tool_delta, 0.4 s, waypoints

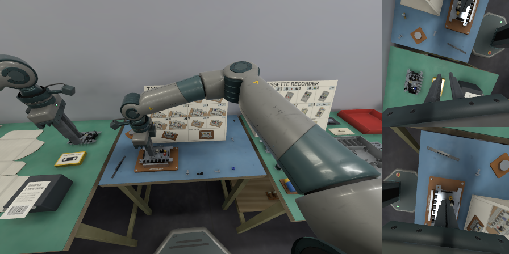R -182 500 340, 0 100 0, -6 0 100, 1. L -451 387 329, 0 100 0, 45 -1 -89, 23. Base. Camera 557, 0 70 71, 100 0 0

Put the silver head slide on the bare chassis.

R500500500500500500515 L500500500 B500500500
